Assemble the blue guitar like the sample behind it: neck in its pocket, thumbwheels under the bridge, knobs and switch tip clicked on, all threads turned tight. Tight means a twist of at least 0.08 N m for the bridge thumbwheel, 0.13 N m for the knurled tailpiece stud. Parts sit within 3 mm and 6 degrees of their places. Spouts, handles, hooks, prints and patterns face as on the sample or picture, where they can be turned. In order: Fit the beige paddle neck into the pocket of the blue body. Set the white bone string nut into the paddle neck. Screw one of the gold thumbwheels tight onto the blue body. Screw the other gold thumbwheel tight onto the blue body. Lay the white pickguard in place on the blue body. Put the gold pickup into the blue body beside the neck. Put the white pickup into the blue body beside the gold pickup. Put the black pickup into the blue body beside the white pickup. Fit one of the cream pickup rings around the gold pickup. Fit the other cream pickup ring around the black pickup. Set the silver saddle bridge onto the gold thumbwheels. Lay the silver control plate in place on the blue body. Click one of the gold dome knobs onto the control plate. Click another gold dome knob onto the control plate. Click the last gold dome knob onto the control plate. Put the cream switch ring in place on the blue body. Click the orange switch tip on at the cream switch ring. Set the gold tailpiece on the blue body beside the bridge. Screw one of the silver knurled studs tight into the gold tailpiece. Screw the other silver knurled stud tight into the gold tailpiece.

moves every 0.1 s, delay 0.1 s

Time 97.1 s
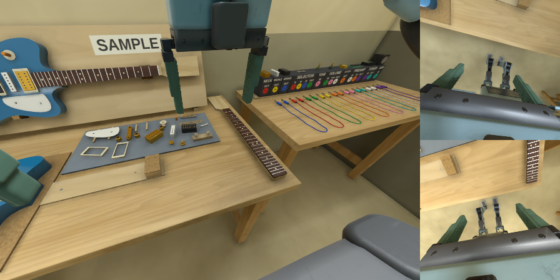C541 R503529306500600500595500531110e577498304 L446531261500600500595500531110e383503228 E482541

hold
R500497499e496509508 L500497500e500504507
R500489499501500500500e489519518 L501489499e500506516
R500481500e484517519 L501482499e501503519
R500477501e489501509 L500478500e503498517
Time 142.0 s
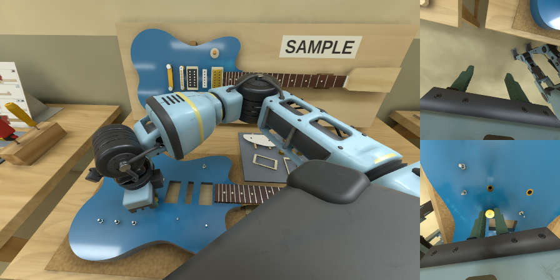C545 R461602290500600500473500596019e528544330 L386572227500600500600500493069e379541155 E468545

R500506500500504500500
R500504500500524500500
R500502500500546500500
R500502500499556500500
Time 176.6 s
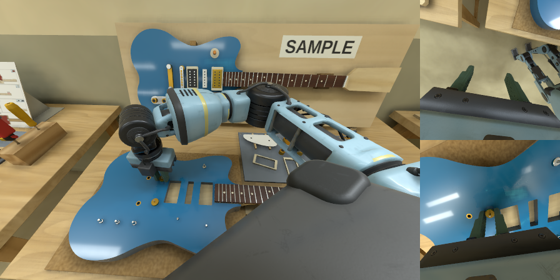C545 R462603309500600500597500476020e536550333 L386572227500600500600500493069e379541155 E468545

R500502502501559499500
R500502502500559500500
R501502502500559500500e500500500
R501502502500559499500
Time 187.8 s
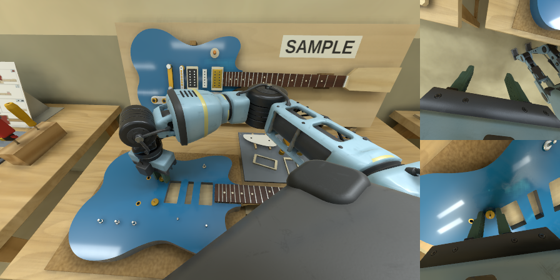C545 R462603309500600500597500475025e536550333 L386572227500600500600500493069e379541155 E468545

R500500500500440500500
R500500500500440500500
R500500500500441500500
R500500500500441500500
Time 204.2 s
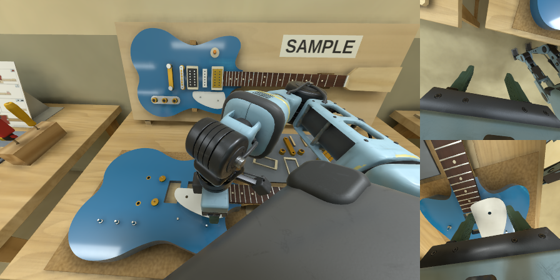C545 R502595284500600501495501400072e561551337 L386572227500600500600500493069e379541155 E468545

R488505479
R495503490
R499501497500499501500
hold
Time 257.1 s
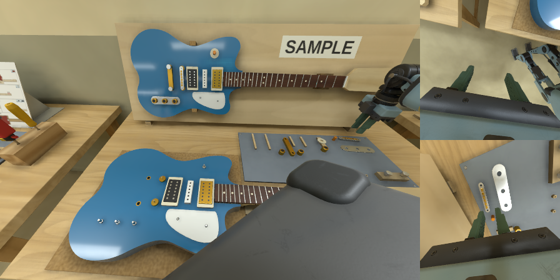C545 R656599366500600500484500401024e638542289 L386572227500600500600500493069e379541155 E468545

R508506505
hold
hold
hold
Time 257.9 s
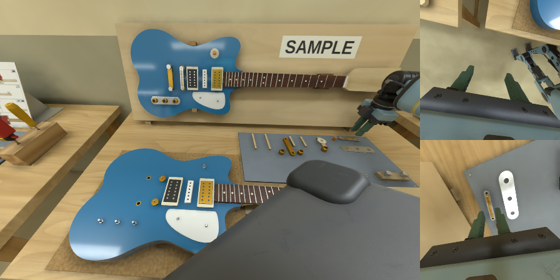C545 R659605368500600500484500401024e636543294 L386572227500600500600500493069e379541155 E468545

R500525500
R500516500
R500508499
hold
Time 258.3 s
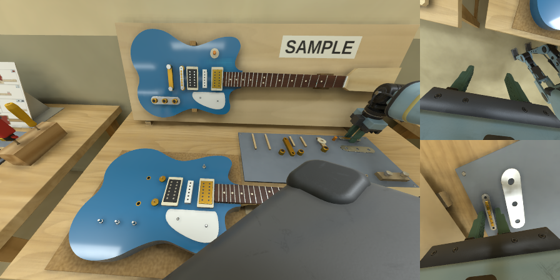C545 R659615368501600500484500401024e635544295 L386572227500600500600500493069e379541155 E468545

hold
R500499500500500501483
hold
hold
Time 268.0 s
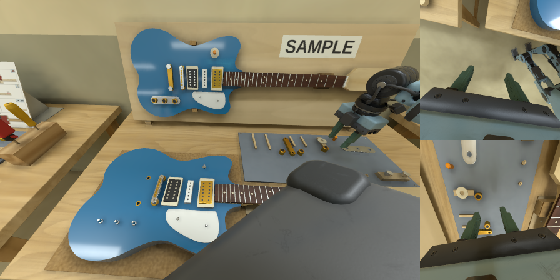C545 R621594344499600499515500401044e644539270 L386572226500600500600500493069e379541155 E468545

R560503515501514499500e499500505
R558505514500512499500e498501510
R551509512500509499500e497502513
R543514511500505499500e497505515
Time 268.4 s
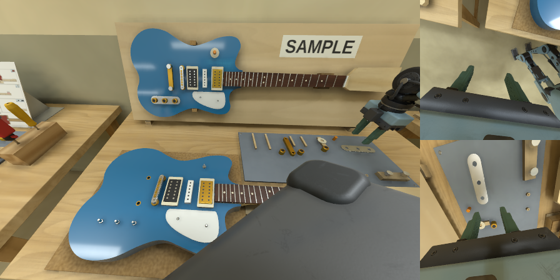C545 R647595350500600500495500400044e644540272 L386572227500600500600500493069e379541155 E468545

R531514508500502499500e497504513
R519510507
R508506503
R502501502
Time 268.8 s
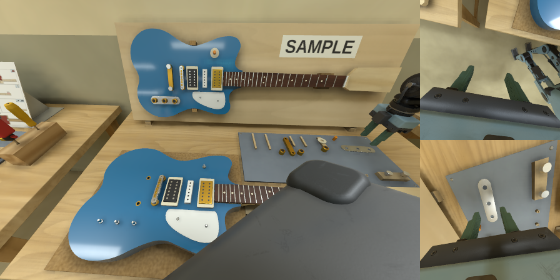C545 R659601353500600499492499400044e642541277 L386572226500600500600500493069e379541155 E468545

hold
hold
R499508500
R499516500
R500524500500501501500
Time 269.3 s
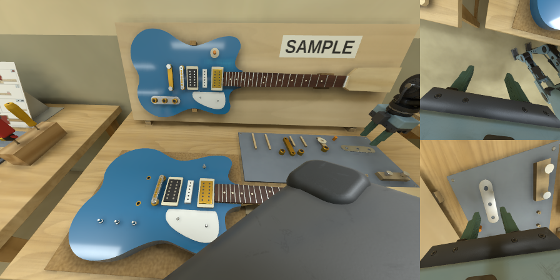C545 R659602354500600500492500400044e642541278 L386572227500600500600500493069e379541155 E468545

R500530500
R500526500
R500517500
R500508500
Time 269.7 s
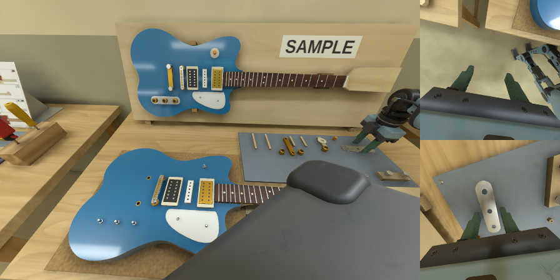C545 R659613354500600499491499400044e642542280 L386572227500600500600500493069e379541155 E468545

hold
R499502500500500500479
hold
hold
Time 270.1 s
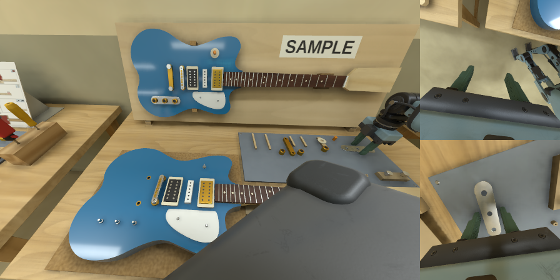C545 R659615354500600500491500400043e642542280 L386572227500600500600500493069e379541155 E468545

hold
hold
hold
R500493500e500501498
R500483500e501501497
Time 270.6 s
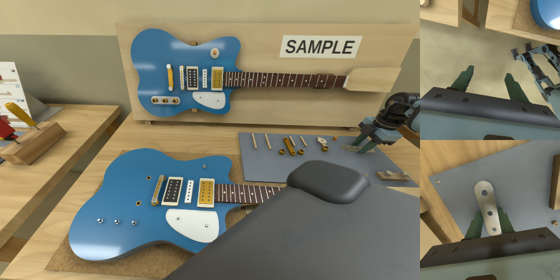C545 R659615354500600501491501400033e642542280 L386572227500600500600500493069e379541155 E468545

R499466500e502498495
R496455499e502495494
R487460497
R474472495
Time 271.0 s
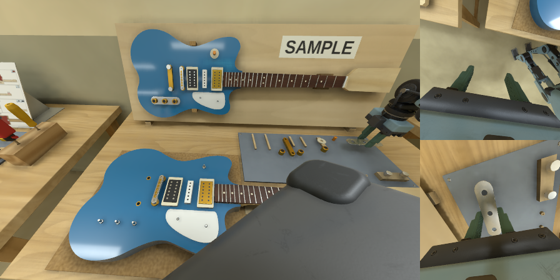C545 R658602354500600500491500400033e642542278 L386572227500600500600500493069e379541155 E468545

R457485492
R445495489500499500500e503498486
R439499487e502500490
R436500487e501500495
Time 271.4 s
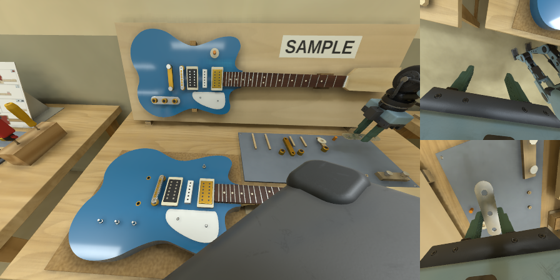C545 R641594350500600500491500400033e644539272 L386572227500600500600500493069e379541155 E468545

R436501487e500500501
R436501487e499500506
R436501487e497503514
R436501487
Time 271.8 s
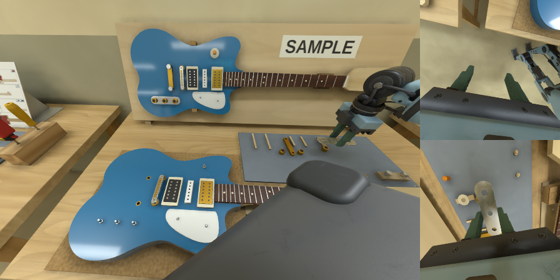C545 R614594344501600500492500400033e644539272 L386572227500600500600500493069e379541155 E468545

R436500488500499501500
R436500488
R437500486
R437501485
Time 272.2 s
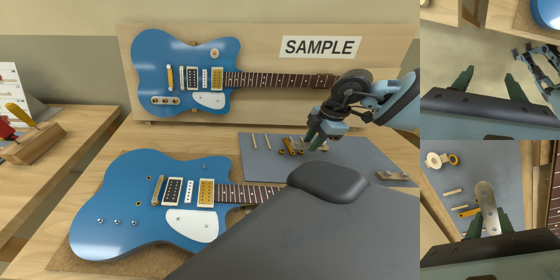C545 R586594338500600500493500400033e641541282 L386572227500600500600500493069e379541155 E468545

R438501485
R438500484
R438499482
R439500481
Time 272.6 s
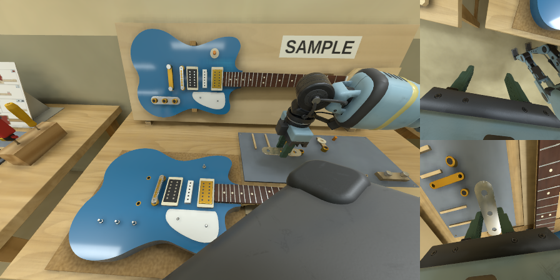C545 R559594331500600500493500400033e631544302 L386572227500600500600500493069e379541155 E468545

R440500481500499501500e453508547
R440500480e445505545
R440500479e439505541
R440500477e435506536
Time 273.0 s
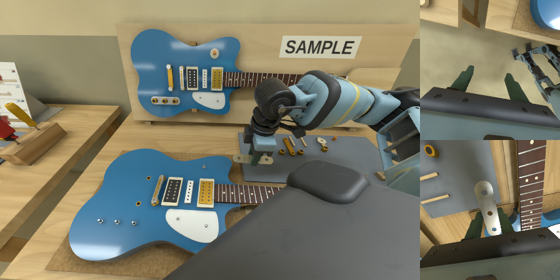C545 R532594322500600500494500400033e609548323 L386572227500600500600500493069e379541155 E468545

R441499476e432505529
R441500474e429504522
R441500474e427502514
R442500473500499500500e429501508
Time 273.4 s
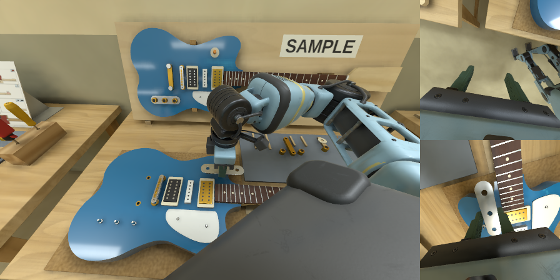C545 R506594311500600500493500400033e579550335 L386571227500600500600500493069e379541155 E468545

R443500472e430501501
R442499472e432500495
R442500472e435499489
R442500472e438498484
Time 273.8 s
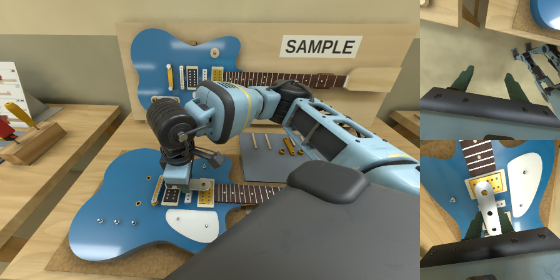C545 R481594298501600500494500400033e548550336 L386572227500600500600500493069e379541155 E468545

R442500472500499501500
R443500472
R447502474
R453504478
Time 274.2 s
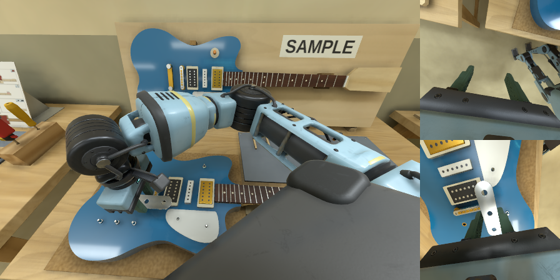C545 R456594285501600500495500400033e521549327 L386572227500600500600500493069e379541155 E468545

R466505484
R479505491
R490503497
hold
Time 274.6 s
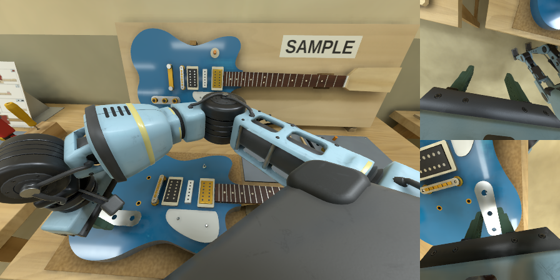C545 R441596278501600500495500400033e508549317 L386572227500600500600500493069e379541155 E468545

R500500500
hold
R500501500
R500505500
R500510499
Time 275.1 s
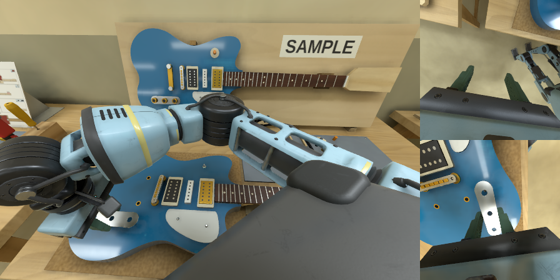C545 R440597277500600500495500400033e507550316 L386572227500600500600500493069e379541155 E468545

R500512499
R501511500
R500510500
R500510500
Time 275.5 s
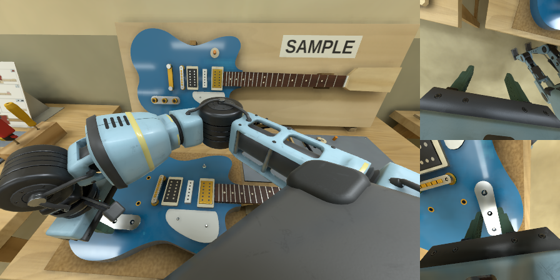C545 R440601277500600500495500400033e507552316 L386572227500600500600500493069e379541155 E468545

R500507500
hold
hold
R500500500500500500510
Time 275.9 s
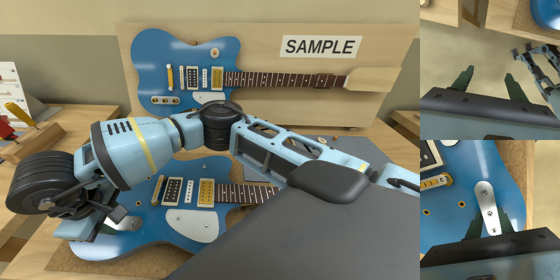C545 R440604277500600500495500400033e507554316 L386572227500600500600500493069e379541155 E468545

R500500500500500500507
hold
hold
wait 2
R500492500
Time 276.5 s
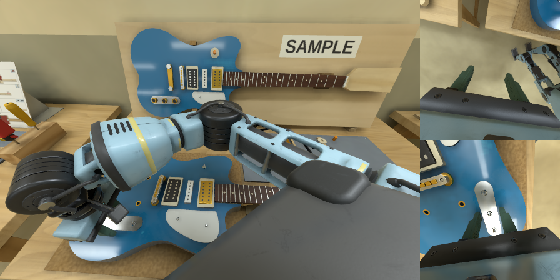C545 R440604277500600500495500400040e507554316 L386572227500600500600500493069e379541155 E468545

R501482500
R504473502
R510469505500499500492
R524478512500498500500
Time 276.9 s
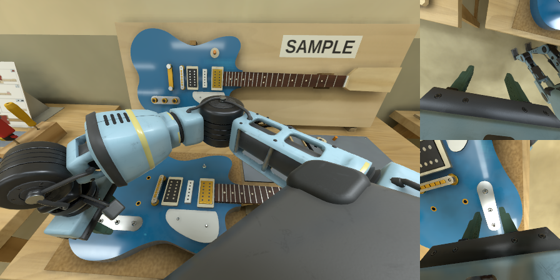C545 R441597278500600500495500400040e508550317 L386572227500600500600500493069e379541155 E468545

R538490520500497500500
R549498525499496500500
R555501527499496500500
R557502528500495499500
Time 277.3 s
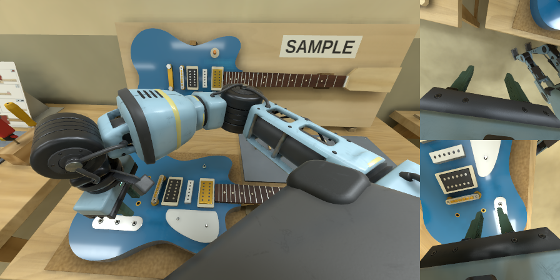C545 R456591285499600500500500400032e521548327 L386572227500600500600500493069e379541155 E468545

R558502529500495499500
R558502529500495499500
R558502529500496499500
R558502528500496499500e568499504
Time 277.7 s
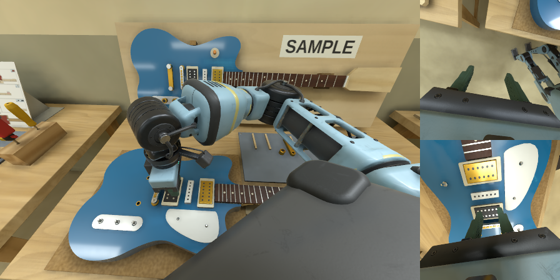C545 R484592300499600500508500400032e555550337 L386572226500600500600500493069e379541155 E468545

R558502528500495499500e571498498
R557502528500495500500e572499491
R557502529500495500500e571499484
R557502529500496499500e569497478
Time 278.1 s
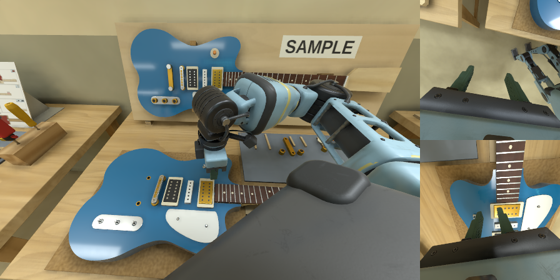C545 R505593311499600500514500401032e579550336 L386572227500600500600500493069e379541155 E468545

R557502529500496499500
R557502528500495499500
R557502528500495499500
R557502529500496499500
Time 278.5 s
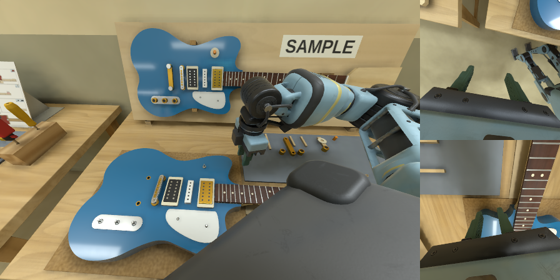C545 R530594324500600500520500402032e608548324 L386572226500600500600500493069e379541155 E468545

R557501529500496500500
R556503528500495500500
R554505527500496500500
R547509524501497499500
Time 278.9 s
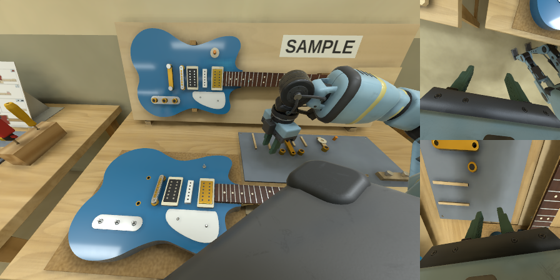C545 R555595337499600499527500404032e627545307 L386572226500600500600500493069e379541155 E468545

R539512520501498499500
R528512514
R518510509
R509505505
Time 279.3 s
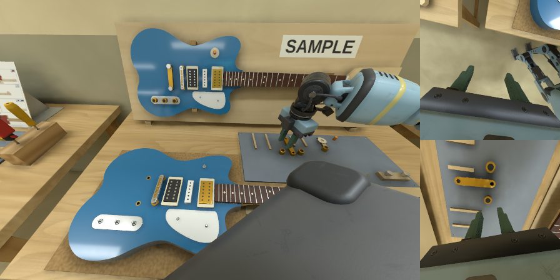C545 R573599346500600500530500404032e634543297 L386572226500600500600500493069e379541155 E468545

hold
hold
R499500500
R499501500
R499506500
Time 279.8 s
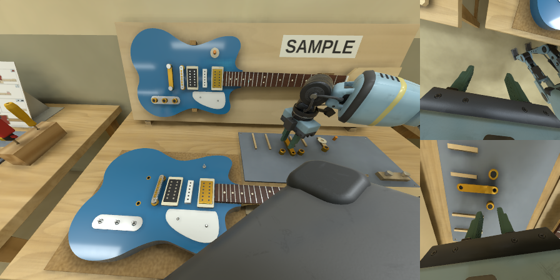C545 R575601347500600500530500404032e634542296 L386572226500600500600500493069e379541155 E468545

R499512499
R499520499
R500525499
R500522500
